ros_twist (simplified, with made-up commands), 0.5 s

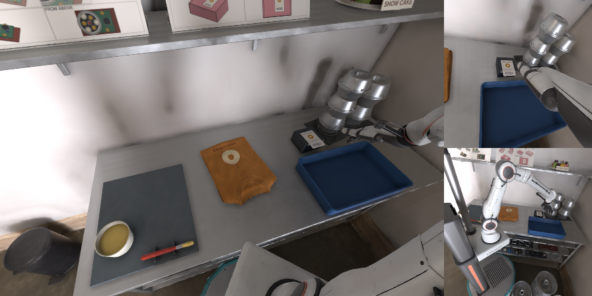R 617 -81 1074, -20 14 -97, 97 14 -18, 25, tips 79 147 106, 37 197 145, 6 191 166, -25 205 139, -56 175 121. Base. Head 26 50. Camera 11 190 1646, 58 28 -77, 44 -90 0

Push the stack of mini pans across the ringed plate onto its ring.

finished: true
